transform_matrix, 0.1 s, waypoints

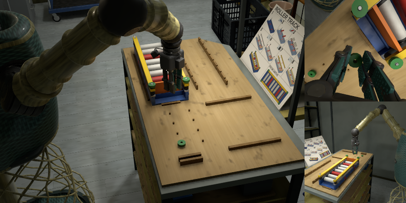R 605 -237 135, 0 -2 -100, 94 34 -1, 25. Base. Camera 12 -1339 989, 33 73 -60, 89 -45 -5
matrix: -0.336 0.942 -0.001 0.605 0.942 0.336 -0.018 -0.237 -0.016 -0.007 -1.000 0.135; gripper: 0.025
base: 0.000 0.000 0.000

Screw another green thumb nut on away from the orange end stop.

matrix: -0.350 0.937 0.007 0.636 0.937 0.350 -0.013 -0.167 -0.015 0.002 -1.000 0.149; gripper: 0.000
